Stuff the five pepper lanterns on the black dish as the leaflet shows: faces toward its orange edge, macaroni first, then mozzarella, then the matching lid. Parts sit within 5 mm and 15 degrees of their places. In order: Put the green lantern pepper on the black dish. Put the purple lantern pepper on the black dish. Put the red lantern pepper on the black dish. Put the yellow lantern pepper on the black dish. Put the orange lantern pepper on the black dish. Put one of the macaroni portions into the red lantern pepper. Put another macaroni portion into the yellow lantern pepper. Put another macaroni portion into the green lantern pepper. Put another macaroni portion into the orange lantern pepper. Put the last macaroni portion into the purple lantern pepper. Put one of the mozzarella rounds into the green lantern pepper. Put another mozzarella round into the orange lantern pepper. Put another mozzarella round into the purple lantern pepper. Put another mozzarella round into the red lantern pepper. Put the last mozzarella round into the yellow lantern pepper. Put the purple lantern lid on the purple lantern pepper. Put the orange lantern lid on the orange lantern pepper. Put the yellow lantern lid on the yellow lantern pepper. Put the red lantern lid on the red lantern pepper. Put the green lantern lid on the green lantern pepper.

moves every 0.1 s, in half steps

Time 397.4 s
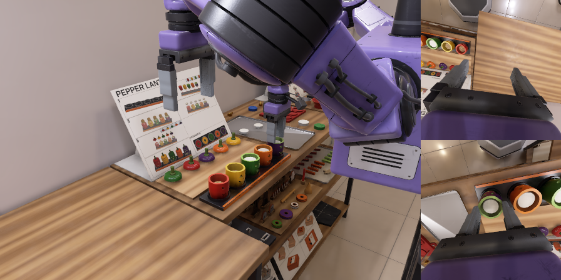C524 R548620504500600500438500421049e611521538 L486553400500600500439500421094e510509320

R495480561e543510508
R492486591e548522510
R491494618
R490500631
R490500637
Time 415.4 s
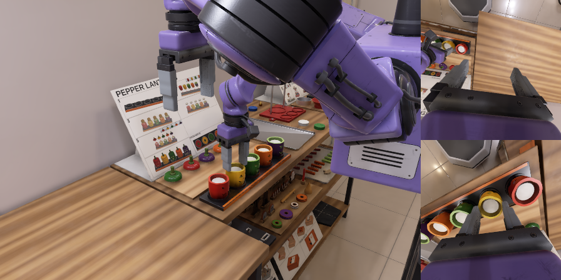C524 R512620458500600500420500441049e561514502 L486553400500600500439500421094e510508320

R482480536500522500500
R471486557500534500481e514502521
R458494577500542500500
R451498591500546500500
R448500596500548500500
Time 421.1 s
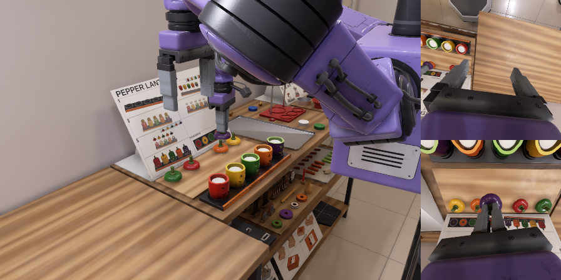C524 R505610499500600500458500409010e577521525 L486553400500600500439500421094e510509320

R551500506500448500500e543508532
R553500505500448500500
R553500505500448500500
R551500506500446500500
R551500506502446500500
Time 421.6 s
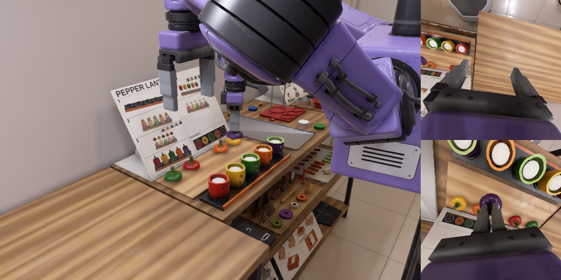C524 R515610500499600500492500400010e586522531 L486553400500600500439500421094e510509320

R550500504501448498500
R553500505501448498500e545514524
R550498504500448498500
R551500506500448500500
R551500506500448500500
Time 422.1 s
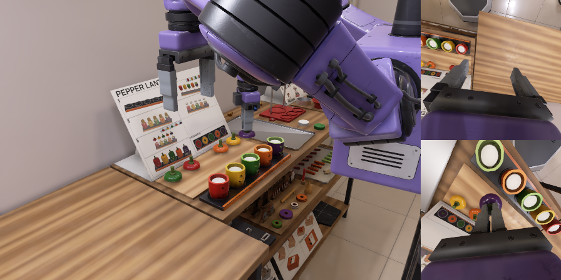C524 R525610501500600500528500404010e595524536 L486553400500600500439500421094e510509320

R551500506500448500500
R551498506500446500500
R551498506500446498500e550518516
R551500506500448498500e552520516
R550500504500448498500e551520514
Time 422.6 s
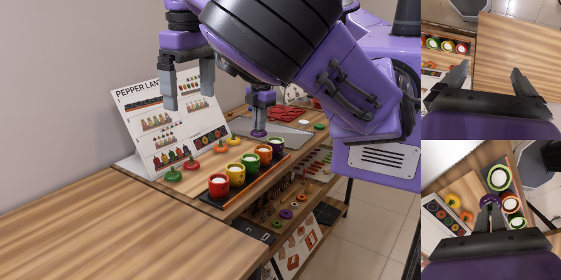C524 R534610502500600500558500418010e605527539 L486553400500600500439500421094e510509320

R549500504500448500500e552518511
R546500503500448500500e548518508
R542500504500448500500e545518507
R538500503500448500500e538518505
R532500504500446500500e532516502
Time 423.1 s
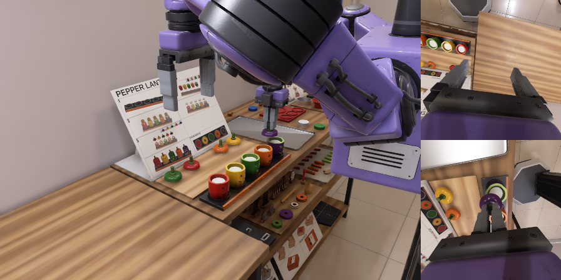C524 R544610503500600499585500447010e615531541 L487553400500600500439500421094e510509320

R528500503500448500500e527514501
R521500503502454500500e523512502
R519500501502462500500
R511500501500476500500
R506500500
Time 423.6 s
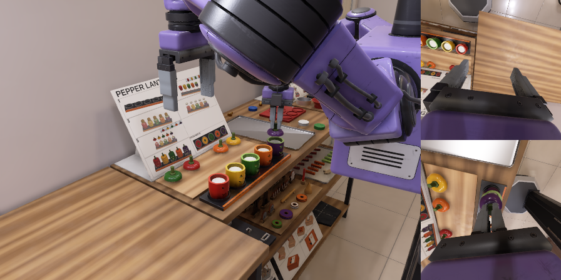C524 R548610504500600500597500474010e620533541 L487553400500600500439500421094e510509320

R502500500
hold
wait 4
R502510500
R501522498500498500500
R501530498
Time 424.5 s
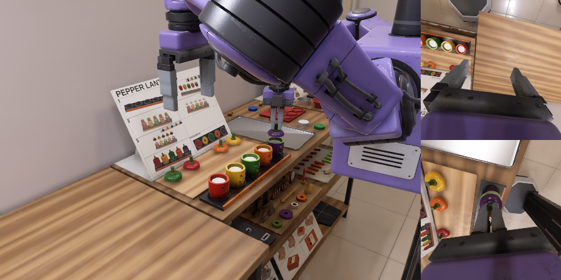C524 R549611504500600500597500476010e620534542 L487553400500600500439500421094e510509320

R500532498
R500524500
R500516500
R500508500
R500504500500500500519
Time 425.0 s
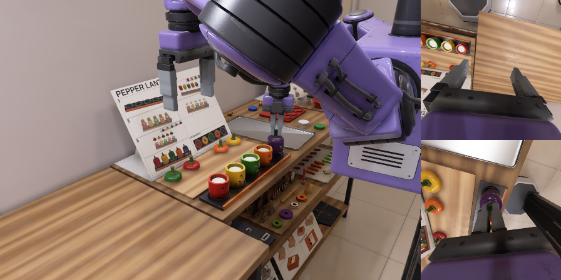C524 R549616503500600499597500477010e619535542 L486553400500600500439500421094e510509320

hold
R500500500
hold
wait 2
R500476500500504500500
R494456501500508500500
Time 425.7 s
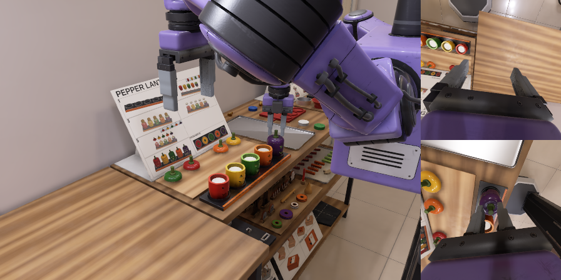C524 R549616503500600499597500477029e619535542 L487553400500600500439500421094e510509320

R457450511502516500500
R416460519500524500500e434468492
R377476529500530500500e398472487
R356490535500534500500e382484481
R348498537500534500500
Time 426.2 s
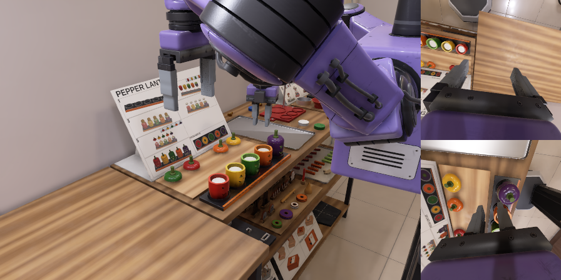C524 R533608507501600500593499462029e607529540 L487553400500600500439500421094e510509320

R348506537500534502500
R356524535500534502500
R370544531500534502500e388530458
R403560523500530502500
R438564514500526502500
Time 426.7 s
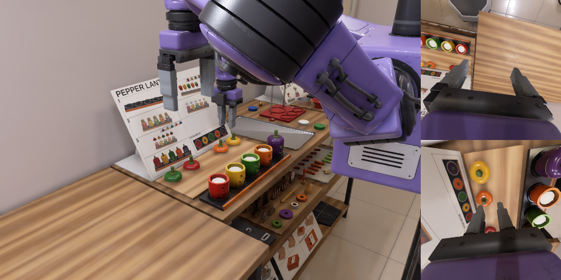C524 R506613514501600499581499442029e583532532 L486553400500600500439500421094e510508320

R471550507
hold
R499512502500504502500
hold
hold
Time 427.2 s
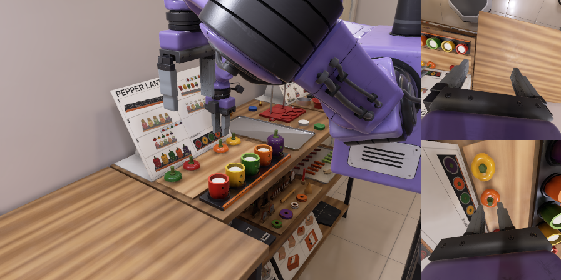C524 R502620515500600500577499436029e579535531 L487553400500600500439500421094e510508320

hold
hold
hold
hold
R500518500500498500500
R500536500500496500500
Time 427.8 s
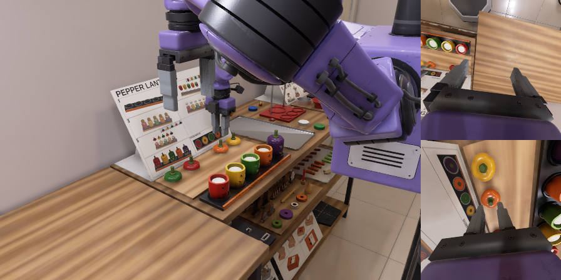C524 R502621515500600500577500436029e579535531 L487553400500600500439500421094e510508320

R500552500
R500552502500496500500
R500542502
R500528500
R500514500e502512501
